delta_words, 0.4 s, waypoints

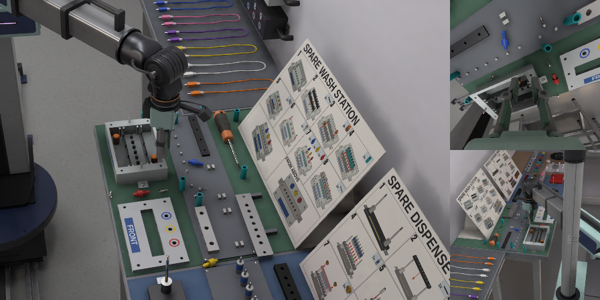R -51 1055 1186, 0 100 0, -13 0 -99, 24. Base. Camera 1137, 6 66 75, 100 -9 0

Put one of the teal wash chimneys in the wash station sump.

R right 33 down 7 near 36 cw 44 B500500500
